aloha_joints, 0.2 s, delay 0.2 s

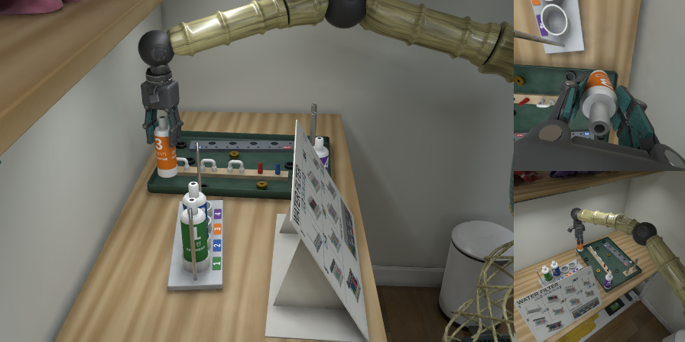R joints 108 15 44 43 -48 -77 -54, 1027 -231 968, 1 0 -100, 94 -34 1, 50. Torso joints 596. Base. Camera 815 1047 1557, -2 -88 -48, -100 2 0
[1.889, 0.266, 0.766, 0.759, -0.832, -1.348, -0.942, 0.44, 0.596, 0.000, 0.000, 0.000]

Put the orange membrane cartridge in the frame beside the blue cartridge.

[1.985, 0.234, 0.801, 0.885, -0.832, -1.376, -0.809, 0.36, 0.595, 0.000, 0.000, 0.000]
